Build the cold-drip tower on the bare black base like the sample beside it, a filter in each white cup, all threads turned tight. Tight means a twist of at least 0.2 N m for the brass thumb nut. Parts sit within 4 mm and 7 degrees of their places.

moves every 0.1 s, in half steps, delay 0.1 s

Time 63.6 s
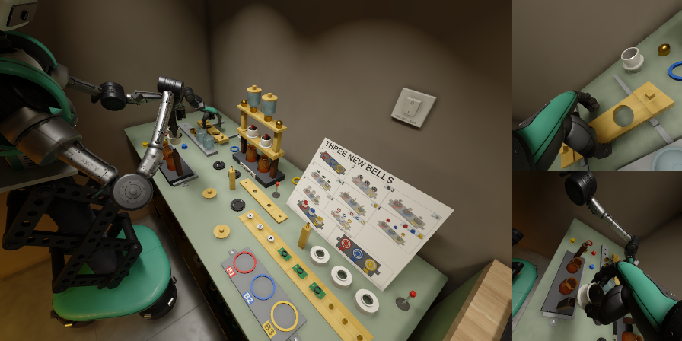C539 R427610447501600500462501592037t516520624i524572625m506572625r490543556l478542551e425607358 L446656544500600499420500440073t515497624i524409625m506409626r490460566l479461560e348601497

hold
L501510498t500498500i500503500m500503500
L500524496t500495500i500505500m500505500
L498528495i500505500
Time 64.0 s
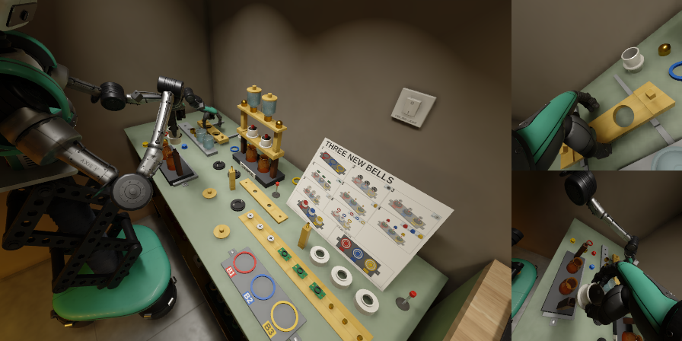C539 R427610447501600500462501592037t516520624i524572625m506572625r490543556l478542551e425607358 L446656544501600500420500440073t515497624i524409625m506409626r490460566l479461560e348601497

L499524497t500496500i500505500m500505500
L498514499t500496500i500505500m500505500
L500504500t500496500i500505500m500505500
Lt500496500i500505500m500505500
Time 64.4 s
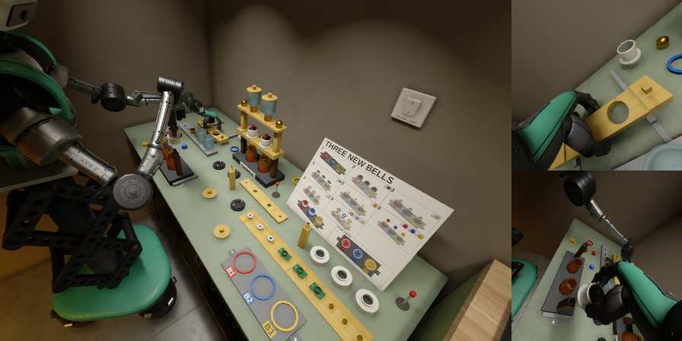C539 R427610447501600500462501592037t516520624i524572625m506572625r490543556l478542551e425607358 L446661544501600500420500440061t515492624i524416625m506416626r490460566l479461560e348601496

Lt500496500i500505500m500505500
Lt501500500i500501500m500501500
Lt501495500i500501500m500502499r500500499l500500499
Lt501490499i499503500m500503499r500500497l500500498
Lt500487499i499505500m500505499l501500497
Lr500500497
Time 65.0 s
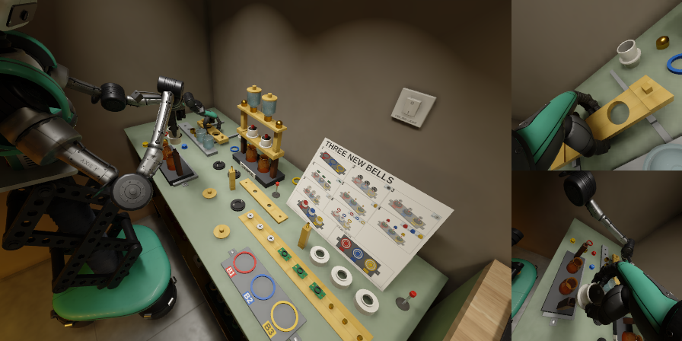C539 R427610447501600500462501592037t516520624i524572625m506572625r490543556l478542551e425607358 L446662544501600500420500440055t515489624i524419625m506419625r490460565l479461559e349601496

Lt500488499i500507499m500507499r500500497l501499497
R502498501 L500496500r500500497
R515488512 L500480500r500500497l500500498
R529474524 L498458499r500500497l500500498
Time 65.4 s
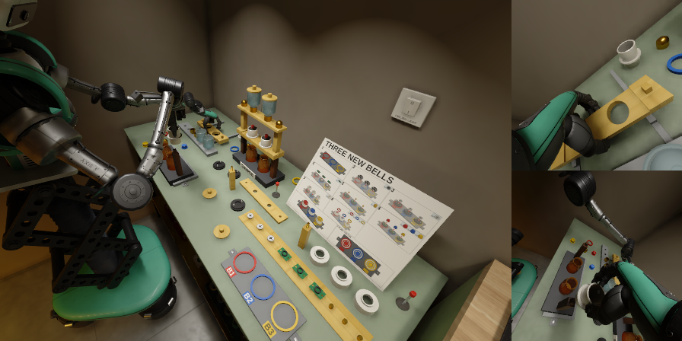C539 R428610447501600500462501592037t516520624i524572625m506572625r490543556l478542551e425607358 L446662544501600500420500440053t515489624i524420625m506420625r490460561l479460555e348601496

R547454535 L494430493
R557438541 L487410484r500499497l500499498
R567434543 L477404470
R571442544 L466414455
